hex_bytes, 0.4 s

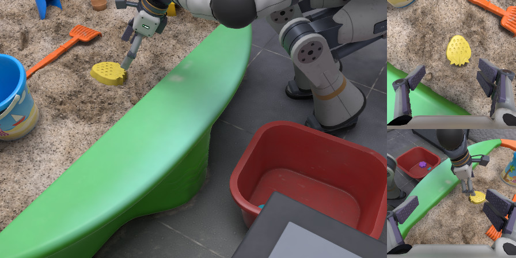R -86 561 1152, 13 66 -74, -98 -1 -18, 120. L -161 741 986, -48 88 0, 2 1 100, 100. Camera 1050, 1 72 69, 100 -1 0

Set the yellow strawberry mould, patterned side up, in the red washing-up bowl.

7FF8007FF80080080000085B8FE89484585E7EE2AB
